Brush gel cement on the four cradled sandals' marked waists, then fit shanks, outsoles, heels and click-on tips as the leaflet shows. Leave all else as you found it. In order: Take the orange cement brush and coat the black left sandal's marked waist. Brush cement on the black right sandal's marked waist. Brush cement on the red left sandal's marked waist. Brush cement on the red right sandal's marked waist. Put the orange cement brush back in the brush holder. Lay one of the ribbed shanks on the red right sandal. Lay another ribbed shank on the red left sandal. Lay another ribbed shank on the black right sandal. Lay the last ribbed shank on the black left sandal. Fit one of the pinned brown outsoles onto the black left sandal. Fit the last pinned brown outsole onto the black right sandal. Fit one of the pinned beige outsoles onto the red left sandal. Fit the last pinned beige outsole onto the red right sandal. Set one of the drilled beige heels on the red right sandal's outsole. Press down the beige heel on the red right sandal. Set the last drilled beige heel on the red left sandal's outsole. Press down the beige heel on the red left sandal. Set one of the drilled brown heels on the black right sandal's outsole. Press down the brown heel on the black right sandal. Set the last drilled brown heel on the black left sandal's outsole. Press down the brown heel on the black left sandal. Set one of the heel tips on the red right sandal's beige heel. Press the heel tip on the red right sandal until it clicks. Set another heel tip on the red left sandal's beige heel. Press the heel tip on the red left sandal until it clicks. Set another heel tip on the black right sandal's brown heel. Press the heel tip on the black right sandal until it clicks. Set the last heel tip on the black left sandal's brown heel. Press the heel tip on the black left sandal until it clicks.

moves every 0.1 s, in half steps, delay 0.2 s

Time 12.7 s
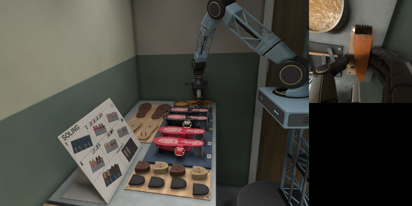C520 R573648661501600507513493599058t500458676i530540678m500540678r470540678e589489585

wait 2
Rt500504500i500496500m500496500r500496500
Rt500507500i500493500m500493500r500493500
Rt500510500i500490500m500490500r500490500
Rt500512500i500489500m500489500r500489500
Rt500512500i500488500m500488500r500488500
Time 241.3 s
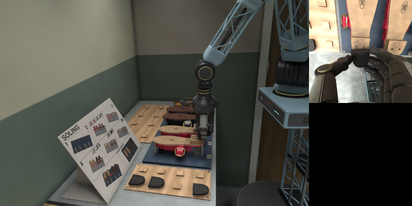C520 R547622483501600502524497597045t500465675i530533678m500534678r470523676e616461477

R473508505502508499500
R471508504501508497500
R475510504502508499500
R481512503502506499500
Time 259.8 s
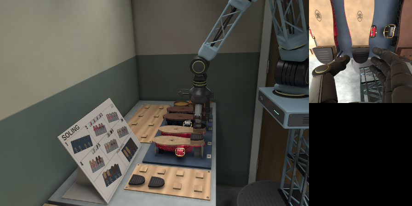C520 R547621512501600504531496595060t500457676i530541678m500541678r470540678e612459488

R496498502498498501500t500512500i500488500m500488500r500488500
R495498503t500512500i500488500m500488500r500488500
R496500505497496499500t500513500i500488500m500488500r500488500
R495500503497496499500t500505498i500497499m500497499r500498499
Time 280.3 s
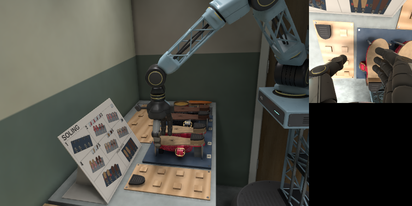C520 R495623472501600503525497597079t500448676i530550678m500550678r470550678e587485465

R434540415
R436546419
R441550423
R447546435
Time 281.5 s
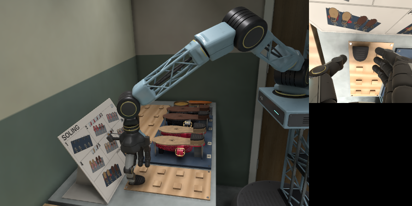C520 R472639443500600502525498597079t500448676i530550678m500550678r470550678e572514453

hold
R500502500t500503500i500496500m500497500r500497500
R502506499t500505500i500495500m500495500r500495500
R503516501i500495500r500495500
R503526501t500505500i500495500m500495500r500495500
R501534502t500505500i500495500m500495500r500495500
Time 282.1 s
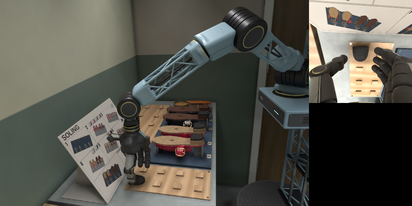C520 R472640442500600502525498597072t500451676i530546678m500546678r470546678e572514452

R501536502t500505500m500495500r500495500
R501532502t500503500i500499500m500498500r500498500
R501524502t500509499i500495499m500495499r500495499
R500512500t500501500i500499500m500499500r500499500
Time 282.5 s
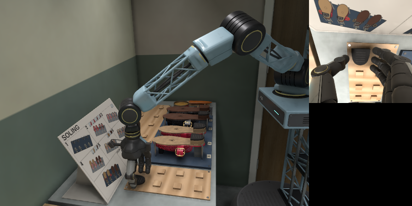C520 R473647443500600502525498597063t500456676i530542678m500542678r470541678e570518452

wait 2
Rt500501500i500499500m500498500r500498500
Rt500506500i500495500m500494500r500494500
Rt500509500i500491500m500491500r500491500
Rt500510500i500490500m500495500r500495500
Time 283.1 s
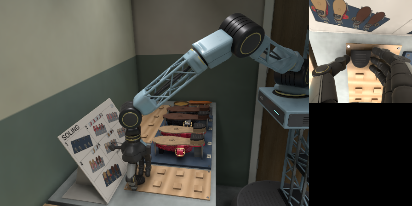C520 R473649443500600502525498597058t500458676i530540678m500540678r470540678e570518452

Rt500499500i500495500m500499500r500495500
Rt500504499i500499499m500497499r500499499
Rt500511497i500496499m500493499r500495499
Rt500520495i500492498m500490498r500492498
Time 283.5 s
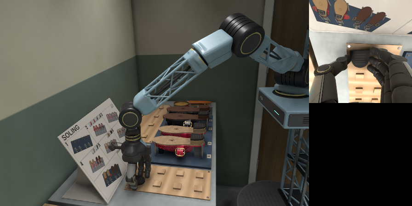C520 R473649442500600502525498597052t500460676i530534678m500535678r470532678e570518452

Rt500522494i500491498m500490498r500492498
Rt500522494i500491498m500490497r500493498
Ri500491498m500489497r500496499
hold
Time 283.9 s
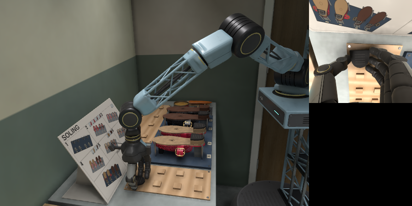C520 R472649442500600502525498597048t500462676i530533678m500533678r470525676e570519452

R503496505m500490498
R503490505
R504478507
R506458511
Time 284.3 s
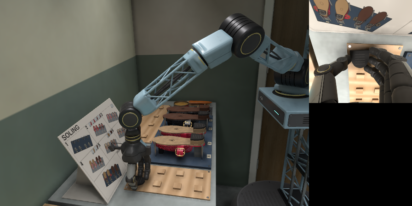C520 R472649442500600502525498597047t500462676i530532678m500532678r470522675e570518452

R510442515t500518495i500489497m500487497r500498499
R524434532
R537434553
R551438570
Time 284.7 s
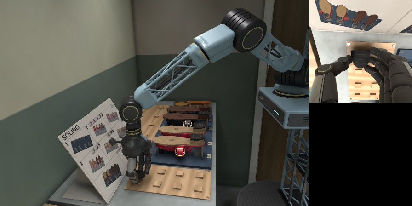C520 R474640445500600502525498597045t500465675i530533678m500534678r470523676e574510454

R559446580e542422527
R563452584e543426529
R565460588
R565468592502498499500
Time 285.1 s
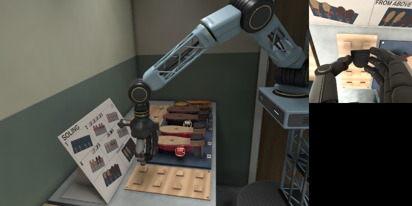C520 R484629459499600502525498597045t500465675i530533678m500534678r470523675e582494460

R568478593
R568484593
R570486592
R569486595
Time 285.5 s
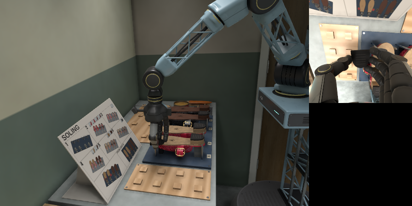C520 R498623477499600502524498597045t500465675i530533678m500534678r470523675e590481469

R569488595
R569488595
R571488594
R571488594
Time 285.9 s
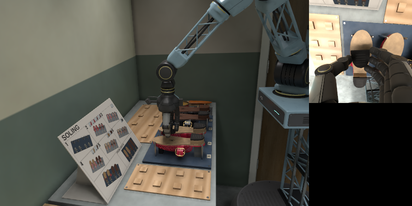C520 R512621496499600502524498597045t500465675i530533678m500534678r470523675e596471479

R569490595501500497500
R569494595
R569494595
R571496594
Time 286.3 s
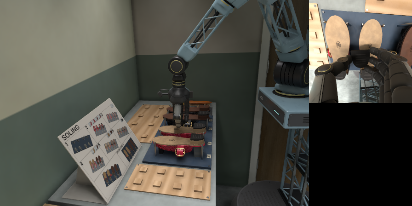C520 R525618514500600502524498597045t500465675i530533678m500534678r470523675e601464490

R568498593
R568500593
R569500595
R571500594
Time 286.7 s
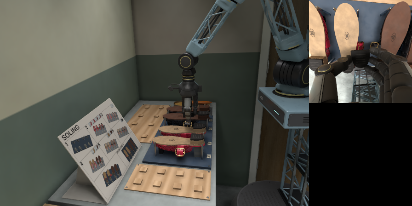C520 R539618533500600502523498597045t500465675i530533678m500534678r470523675e606459500

R571500594
R570500592
R569500595
R569500595e509494543
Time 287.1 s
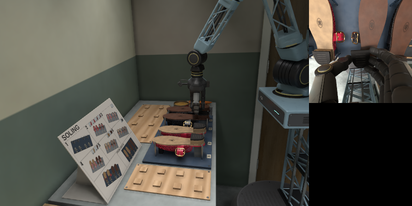C520 R554618552500600502523498597045t500465675i530533678m500534678r470523675e609456511

R568502593
R564506586
R558510578t500517496m500486497r500497500
R542516557
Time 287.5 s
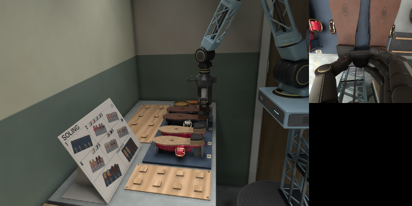C520 R567618571500600502523498597045t500465675i530533678m500534678r470523675e611455521

R526520536
R513518516
R506510506
hold
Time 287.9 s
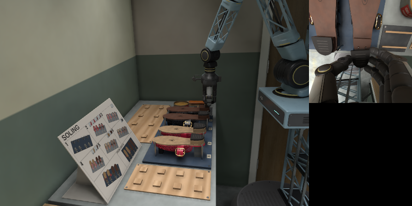C520 R575622582500600503524497597045t500465675i530533678m500534678r470523676e609456527

R499500498
hold
hold
hold
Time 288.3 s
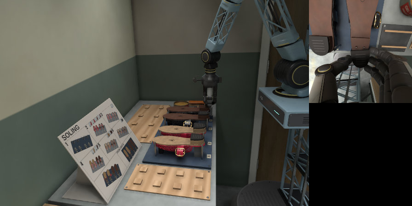C520 R575623582500600503524497597045t500465675i530533678m500534678r470523676e608456527

R498500501
R496502500
R488502502500504500500
R480504501501508497500r500496499
R472504503501510497500
R471508504501510497500
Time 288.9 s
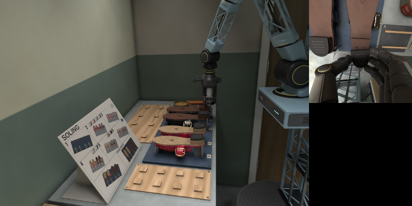C520 R574623582500600503525497597045t500465675i530533678m500534678r470523676e606457526

R476510506502510499500
R482510505
R491512500
R497512499500502500500
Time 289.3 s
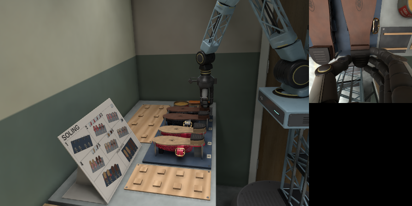C520 R568625583503600504532496595046t500465676i530533678m500534678r470522676e600460525

R500510500
R500508500
R500506500
hold
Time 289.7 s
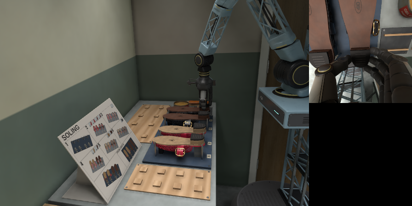C520 R568627583503600504533495594047t500464676i530534678m500535679r470522676e598461526

hold
Rt500509498i500493499m500492498r500499499
Rt500501500i500499500m500499500r500499500
Rt500499500i500501500m500501500r500501500
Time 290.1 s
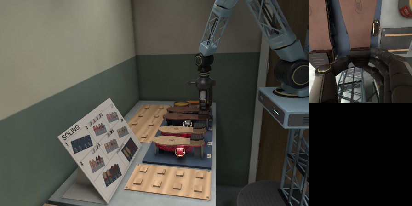C520 R568627583502600504533496594048t500464676i530535678m500535679r470522676e598461526

hold
Ri500501500m500501500r500502500
Rt500499500i500501500m500501500
Rt500495500i500505500m500505500r500506501
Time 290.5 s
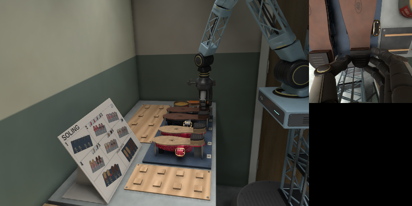C520 R568627583503600504533496594052t500462676i530536678m500537679r470523676e598461526

Rt500493500i500507500m500507500r500512502
Ri500505500m500504500r500515502
Rt500498500i500502500r500512501
Ri500499500m500499499
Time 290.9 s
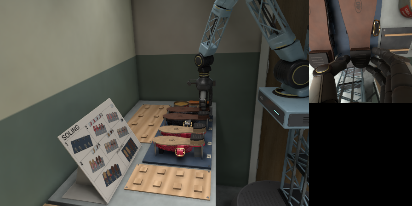C520 R568627583503600504533496594062t500456676i530542678m500542679r470534678e598461526

hold
Rt500501500
Rr500501500
R500498500
R500496500
R500490500
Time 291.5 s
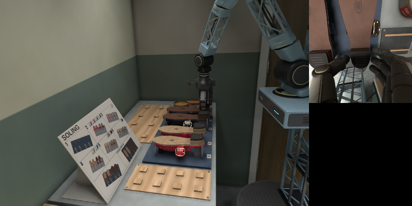C520 R568627583503600504533495594061t500456676i530541678m500541678r470540678e598461526

R500482500
R500476500
R500474500
R500478500
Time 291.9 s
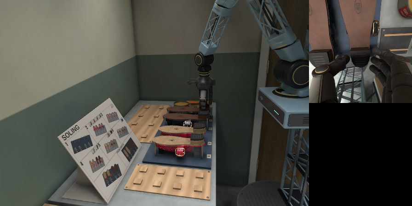C520 R568625583503600504533495594061t500456676i530541678m500541678r470541678e601460525

R500486500
hold
hold
hold
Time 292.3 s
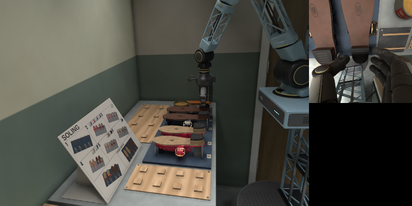C520 R568621583503600504533495594061t500456676i530541678m500541678r470541678e603458523

Rt500504500i500497500m500497500r500497500
R498500501t500507500i500493500m500493500r500493500
R498500501500498500500t500510500i500490500m500490500r500490500
R496500502498496501500t500512500i500488500m500489500r500488500
R496500502498496501500t500513500i500488500m500489500r500488500
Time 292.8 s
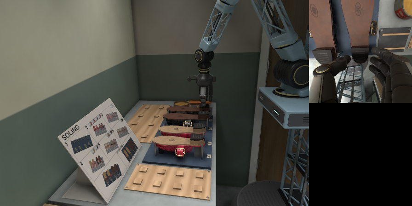C520 R568621583503600504532495595051t500462676i530536678m500536678r470535678e603459523

R495500503496496502500t500513500i500488500m500489500r500488500
R494500501496496502500t500505499i500498500m500498500r500498500
R495500503498494501500t500517494i500491498m500491498r500491498
R496500502498494501500t500502500i500498500m500499500r500498500
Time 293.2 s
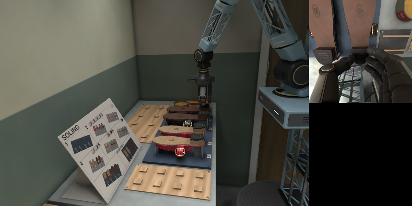C520 R567621583502600502530498596026t500475676i530523678m500524678r470523678e603458525

R496500502496494502500t500502501i500496500m500496500r500497500
R495500503497496504500t500503500i500497500m500498500r500498500
R495502503497494504500t500517493i500490497m500490497r500490497
R496508500t500499500i500500501m500499500r500500501
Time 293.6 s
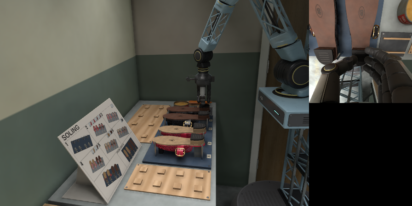C520 R566621584500600500526499597018t500480675i530520678m500521677r470520678e603458527

R498514501t500494502i500502501m500501501r500502501
R498520501t500490504
R500526500
R499532498t500496502m500502501r500503501
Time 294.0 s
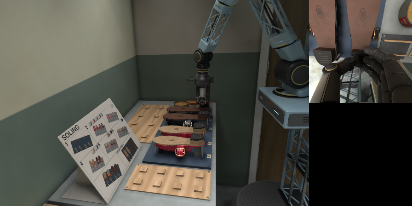C520 R565623584500600500524500597013t500482674i530518678m500518677r470517677e602459529

R499536498t500495502i500501500r500504502
R499538498t500494503m500503502
Rm500503503r500505503
Rt500497502i500499500m500503502r500503502
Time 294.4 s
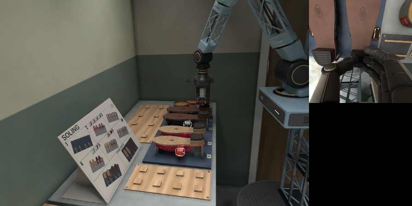C520 R565623584500600500524500597013t500481674i530519678m500518676r470517676e601460530

Rt500502500i500496499m500501501r500501501
Rt500507498i500494498m500498500r500498500
Rt500509498i500494498m500497500r500497500
R499538498t500511497i500495498m500495500r500495500
Rt500506499i500501500m500499501r500499501
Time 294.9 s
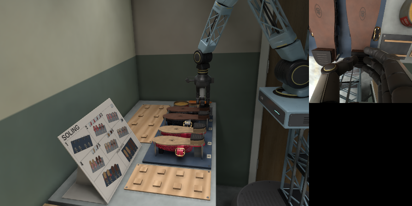C520 R565624584500600499524501597013t500482673i530515677m500518676r470517676e601460529

R499532494500502500500t500485504i500518503m500515504r500516504
R498524492t500461505i500531503m500531504r500534504
R499512494t500455505i500537501m500538504
R503494501t500449504i500528499m500542503r500536504
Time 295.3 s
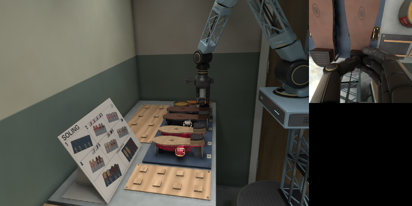C520 R565624585501600501524499597006t500488670i530521678m500517674r470516674e600460528

R506478508t500454501i500517499m500536501r500527500
R514454522t500484500m500511500r500512500
R523446540t500499500m500499500r500504499
R533450562t500507501i500501500r500499500
